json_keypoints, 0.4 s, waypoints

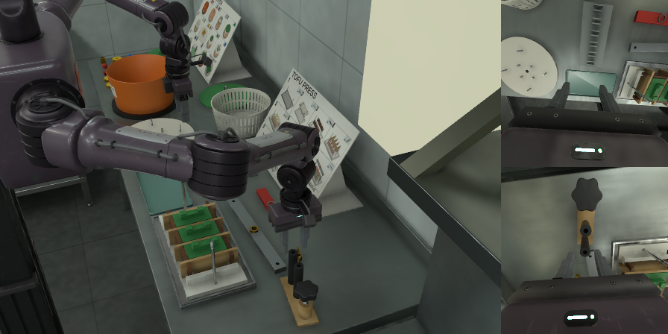R 526 -250 133, 0 0 -100, -100 1 0, 38. L 410 281 231, 0 0 -100, -1 -100 0, 56. Base. Camera 124 -1076 1008, 28 77 -58, 94 -35 -2
{"right": {"points": [526.3, -249.1, 252.9, 555.4, -250.0, 132.9, 497.5, -249.3, 132.9]}, "left": {"points": [409.2, 281.5, 350.6, 409.5, 243.0, 230.7, 409.9, 319.5, 230.5]}, "base": [0.0, 0.0, 0.000]}

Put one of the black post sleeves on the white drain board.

{"right": {"points": [525.6, -246.9, 208.4, 554.7, -247.8, 88.5, 496.8, -247.1, 88.4]}, "left": {"points": [409.1, 281.2, 350.6, 409.4, 242.9, 230.6, 409.9, 319.4, 230.6]}}
